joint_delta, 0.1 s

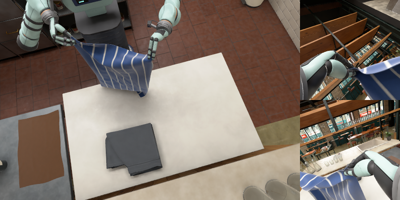R joints 76 38 -21 118 77 -118 158, 515 -56 1346, 49 76 -43, 84 -54 0, 0, tips 13 37 105, 18 43 106, 4 43 106. L joints 88 72 -67 77 -32 13 125, 678 234 1345, 69 -48 -54, -45 30 -84, 0, tips 13 -36 104, 18 -42 105, 3 -37 104. Torso joints 306. Base. Camera 1026 160 1943, -28 4 -96, 26 97 -4

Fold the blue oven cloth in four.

R508499500493504498501500t504535480i496475486m500487492 L506497499490499509498500t504467480i496524486m501509494 B500500500
